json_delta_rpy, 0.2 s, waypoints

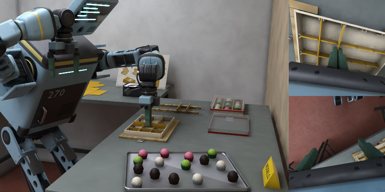R 319 -175 245, 0 0 -100, 0 100 0, 110. L 578 34 34, 1 0 -100, -35 94 0, 2. Base. Camera 1393 -1108 458, -58 79 -22, 81 59 1

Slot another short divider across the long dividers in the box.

{"right": {"position": {"x": 0.0, "y": 0.1, "z": 0.1}}, "left": {"position": {"x": 0.3, "y": 1.0, "z": -5.0}, "rotation": {"roll": -0.2, "pitch": 0.1, "yaw": -0.1}, "grip": 0.03}}
